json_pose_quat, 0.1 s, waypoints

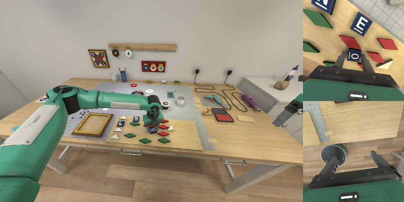R 408 -526 262, 0 0 -100, 0 -100 0, 110. L 540 6 28, 0 1 -100, 30 -95 -1, 50. Base. Camera 141 1 561, 79 3 -61, 3 -100 0
{"right": {"position": [0.408, -0.526, 0.262], "rotation": [0.001, 1.000, 0.000, -0.002], "gripper": 0.110}, "left": {"position": [0.540, 0.006, 0.028], "rotation": [0.003, -0.988, -0.153, 0.000], "gripper": 0.050}, "base": [0.000, 0.000, 0.000]}

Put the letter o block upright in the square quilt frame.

{"right": {"rotation": [0.000, 1.000, 0.000, -0.001]}, "left": {"position": [0.539, 0.006, 0.029], "rotation": [0.002, -0.988, -0.155, -0.001], "gripper": 0.037}}
